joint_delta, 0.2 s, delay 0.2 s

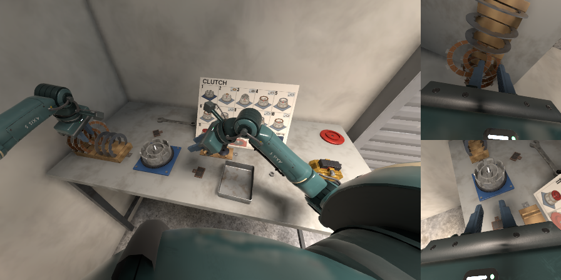R joints 23 31 -24 124 -130 76 -4, 465 -96 166, 50 58 -65, 76 -65 1, 33. L joints 78 25 -73 46 -120 77 -95, 689 287 129, 31 14 -94, -87 45 -22, 27. Torso joints 452. Base. Head -19 44. Camera 107 -28 534, 68 -24 -69, -33 -94 0

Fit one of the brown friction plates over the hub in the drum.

R500500500500501500500500 L506482492473496512492500 B500500500 E500500
